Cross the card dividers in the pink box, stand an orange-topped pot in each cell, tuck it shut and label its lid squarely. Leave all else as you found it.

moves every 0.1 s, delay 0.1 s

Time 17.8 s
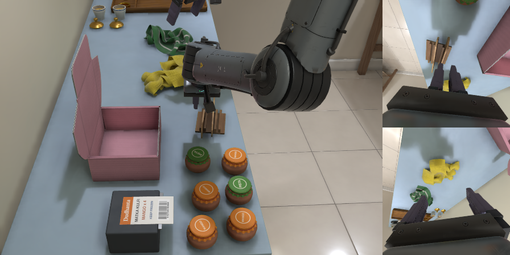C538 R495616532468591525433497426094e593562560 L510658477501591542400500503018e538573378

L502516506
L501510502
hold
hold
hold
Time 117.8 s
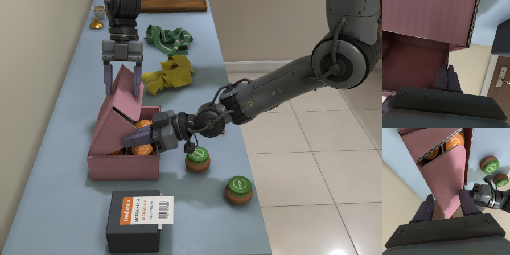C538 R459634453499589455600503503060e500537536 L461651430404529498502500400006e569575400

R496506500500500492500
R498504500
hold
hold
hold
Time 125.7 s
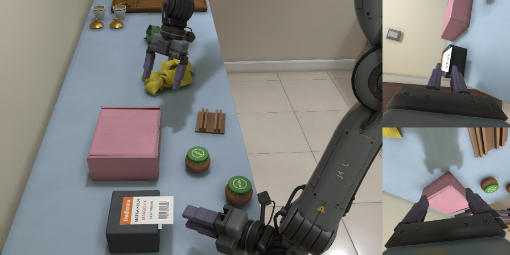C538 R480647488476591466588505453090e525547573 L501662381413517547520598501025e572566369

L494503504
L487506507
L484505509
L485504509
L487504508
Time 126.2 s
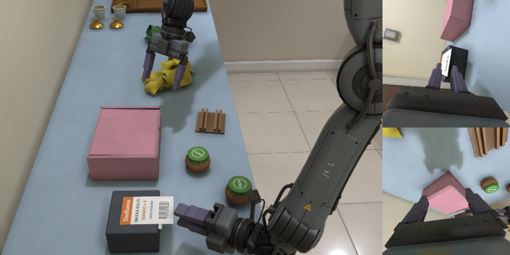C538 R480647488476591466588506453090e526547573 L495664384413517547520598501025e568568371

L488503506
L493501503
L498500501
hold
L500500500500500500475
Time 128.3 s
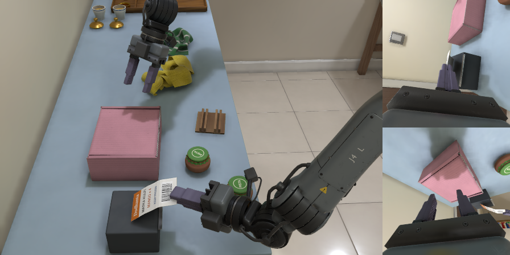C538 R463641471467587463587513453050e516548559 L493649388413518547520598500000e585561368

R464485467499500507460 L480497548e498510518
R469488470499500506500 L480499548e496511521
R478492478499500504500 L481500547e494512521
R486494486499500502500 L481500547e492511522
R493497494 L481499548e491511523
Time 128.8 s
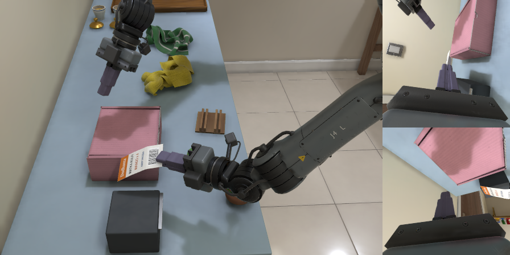C538 R445634454458582461585521453000e509547543 L483647413413517547520598500000e585566378

R498499498500500501500 L481499547e490511524
L482500546e488510524
L482500546e487509524
L483499542
L486499536
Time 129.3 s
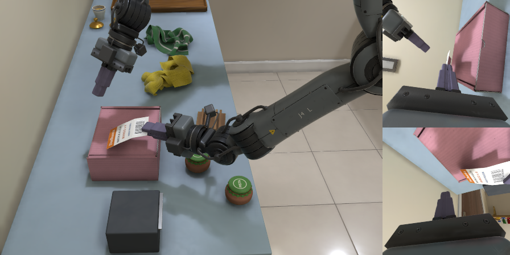C538 R443633452457581461585522452000e508546541 L473647439413517547519598501000e578572391

L490500526
L493500517
L497500507
hold
hold
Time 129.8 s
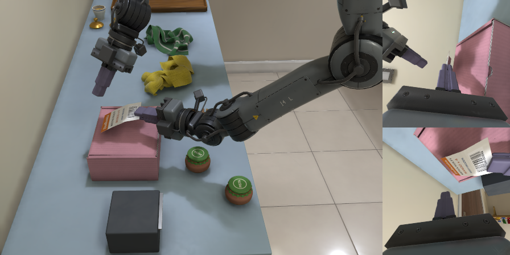C538 R443633452457581461585522452000e508546541 L468647452413517547520598500000e574574399

L500500500
hold
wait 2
R501505500 L501508500
R501512501 L502517500
R502520500 L503520500
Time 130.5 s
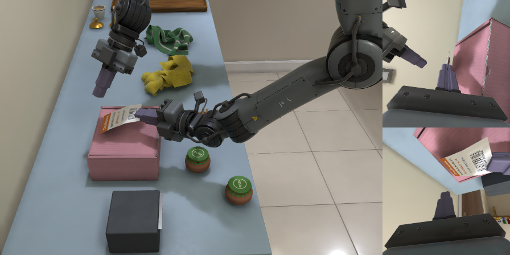C538 R444635452457581461585522452000e508547541 L468649452413517547520598500000e573574399

R502525500 L503519500500501500500
R503527500e504507486 L503517500
R502525501 L503514500
R501519500 L502508500
R502514500
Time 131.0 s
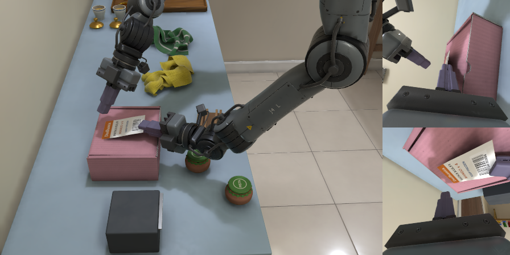C538 R445648452457581461585522453000e511551534 L469658452414517548519598500000e565576402

R500506500 L500501500
hold
hold
hold
R502507500
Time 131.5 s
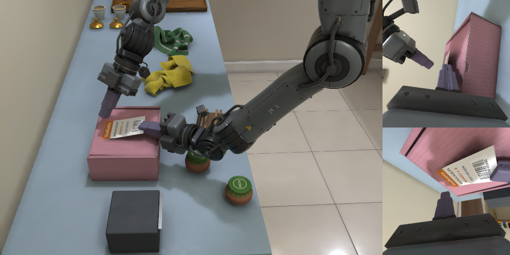C538 R445651452457581461585522452000e512552532 L469658452414517548519598500000e565576402

R502514500
R503518499
R503517499
R502514501
R501510501
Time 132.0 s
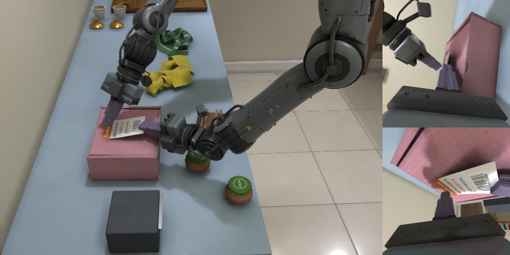C538 R446658452457581461585522453000e514554526 L469658452414517548519598500000e565576402

R500507500
R500507500
hold
hold
R501504500 L501500500500500500514
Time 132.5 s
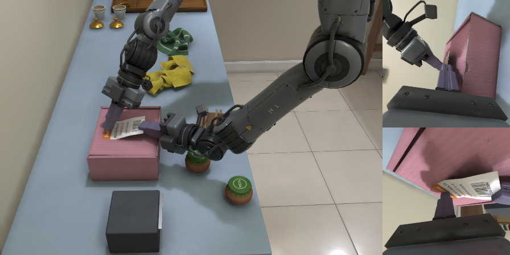C538 R446661452457581460585522452000e515555523 L469658452414517548520598500000e565576402

hold
hold
hold
hold
hold
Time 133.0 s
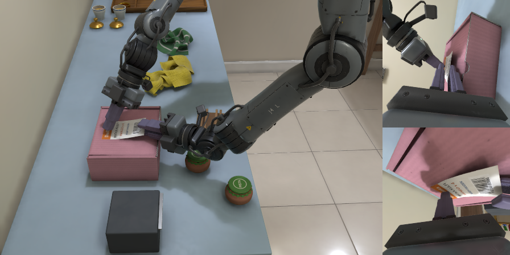C538 R446661452457581461585522452000e515555523 L469658452414517547519598500014e565576402

hold
L500499500
L501498499
L506497496
L511497493
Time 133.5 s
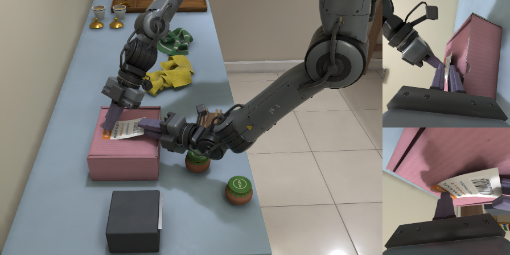C538 R446661452457581461585522452000e515555523 L470658452414517548519598501014e565576402

L514495492
R501503500 L515493491
R504496500 L517488490
R508489500 L518483490
R518489501 L519479491
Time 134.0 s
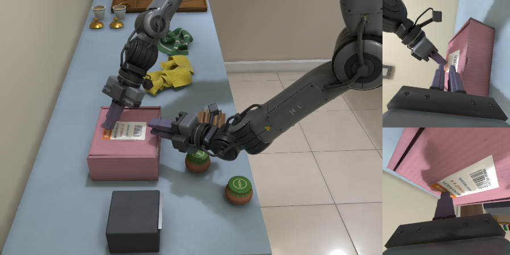C538 R447659452457581461585522453000e515556524 L478653447414517547520598500014e575574397

R526495501e504502525 L517478490
R523504500 L514482492
R512509500 L509488495
R505511500 L503494497
R503512500 L501498499
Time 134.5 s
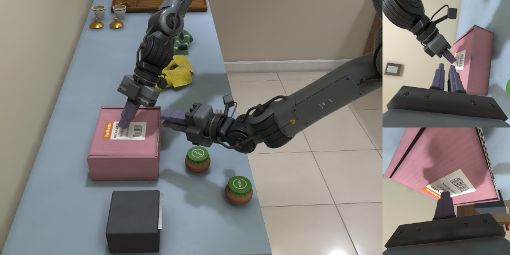C538 R457660453457581461585522452000e517557533 L485644443414517547520598500014e588568392

R501507500
R501504500
R502498500
R505491500
R513486500
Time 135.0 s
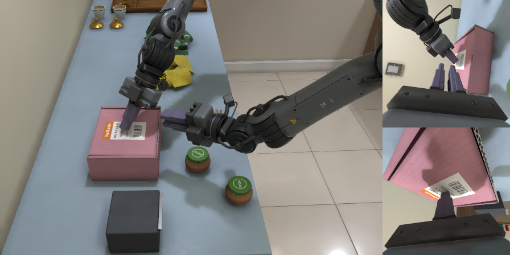C538 R458660453457581461585522452000e518558533 L486644443414517547519598500014e589568392

R519486501
R519494500
R515504500
R508510500e502502497
R503513500
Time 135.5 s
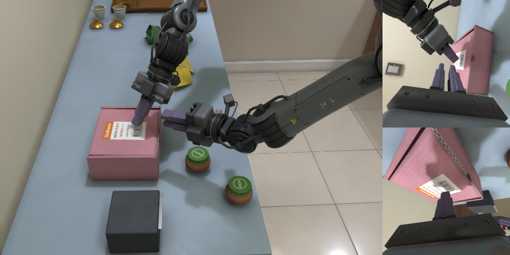C538 R466658453457581461585522452000e520558540 L486644443414517548520598500014e589568392

R500512499
R501511500
R501506500
hold
hold
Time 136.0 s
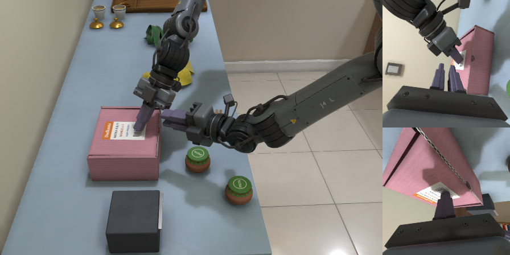C538 R466662453456581460585522452000e521559537 L485644443414517548519598500014e589568392

hold
hold
hold
L501501499
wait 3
R499498500 L505494497500500500540
R497489500500500499540 L510487494500500500540
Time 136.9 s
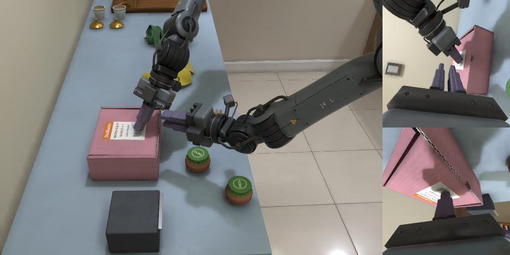C538 R466662453457581461585522452000e521559537 L486643443414517548519598500014e589568392

R495475501500500500540 L515481492500500500540e520486487
R496464504500500500540 L516477491500500500540
R502458510500500500540e493485532 L515480492500500500530
R508456514500500500540e496484536 L511486495
R511460515500500500535e499486533 L505493498
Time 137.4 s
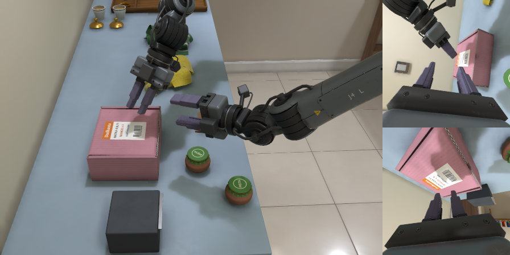C538 R466644456457581461585522452032e518554548 L494633439414517548520598500057e599561386

R511467514e502488528 L501498499
R508476510e502491520
R506485507
R503492503
hold
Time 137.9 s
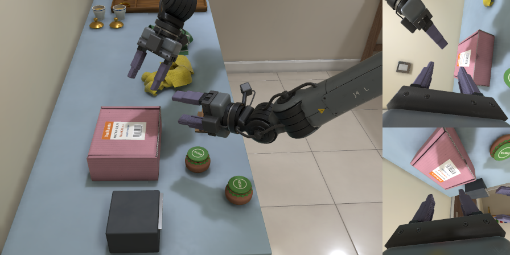C538 R471630462457581461585522452060e518549561 L494632438414517547520598500060e601559385

hold
hold
hold
hold
hold
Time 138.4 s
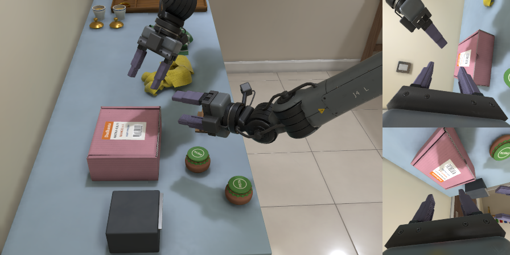C538 R471630462457581461585522452060e518548562 L494632438414517547520598500060e601559385

hold
hold
hold
hold
hold
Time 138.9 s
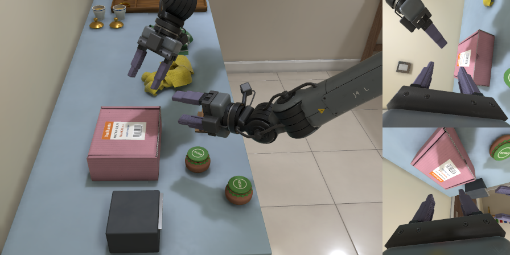C538 R471630462457581461585522452060e518548562 L494632438414517547520598500060e601559385

done
